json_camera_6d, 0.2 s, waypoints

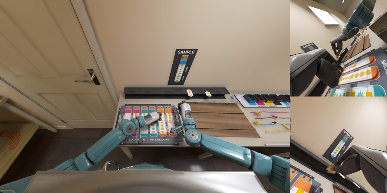R 223 59 631, 0 -17 98, 12 -98 -17, 0, tips 15 41 124, 17 53 126, 6 44 67. L 91 147 611, 51 29 81, -70 69 19, 0, tips 21 -44 80, 18 -48 125, 6 -43 75. Base. Head 0 50. Camera 628, 0 -64 -77
{"right": {"position": [0.223, 0.059, 0.631], "rotation": [-0.993, -0.120, -0.019, 0.122, -0.978, -0.172], "gripper": 0.000, "thumb": [0.015, 0.041, 0.124], "index": [0.017, 0.053, 0.126], "middle": [0.006, 0.044, 0.067]}, "left": {"position": [0.091, 0.147, 0.611], "rotation": [0.496, 0.665, -0.557, -0.701, 0.686, 0.195], "gripper": 0.000, "thumb": [0.021, -0.044, 0.080], "index": [0.018, -0.048, 0.125], "middle": [0.006, -0.043, 0.075]}, "base": [0.000, 0.000, 0.000], "head": [0.001, 0.872]}

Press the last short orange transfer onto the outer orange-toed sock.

{"right": {"position": [0.199, 0.105, 0.606], "rotation": [-0.993, -0.120, -0.020, 0.121, -0.977, -0.173], "gripper": 0.000, "thumb": [0.015, 0.046, 0.123], "index": [0.017, 0.047, 0.124], "middle": [0.006, 0.044, 0.067]}, "left": {"position": [0.090, 0.147, 0.611], "rotation": [0.497, 0.665, -0.557, -0.701, 0.686, 0.194], "gripper": 0.000, "thumb": [0.021, -0.045, 0.080], "index": [0.017, -0.048, 0.124], "middle": [0.006, -0.044, 0.075]}, "base": [0.000, 0.000, 0.000], "head": [0.000, 0.871]}
